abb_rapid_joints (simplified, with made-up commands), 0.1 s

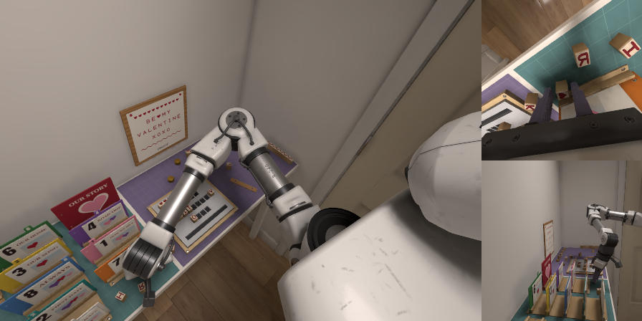R joints 6 101 -104 131 -103 83 131, 500 296 28, 29 -3 -96, 8 100 -1, 32. Torso joints 611. Base. Camera 218 287 780, 50 -43 -75, -52 -85 14
MoveAbsJ [5.7,101.0,-104.0,130.7,-103.4,83.4,130.7], v10, fine, tool0;
g_MoveTo 32.0;
Set_torso [611.3];
Set_base [0.0,0.0,0.0];

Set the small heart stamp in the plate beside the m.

MoveAbsJ [5.6,100.8,-104.2,130.6,-103.7,83.3,130.8], v30, fine, tool0;
g_MoveTo 0.0;
Set_base [-0.2,-0.2,0.0];
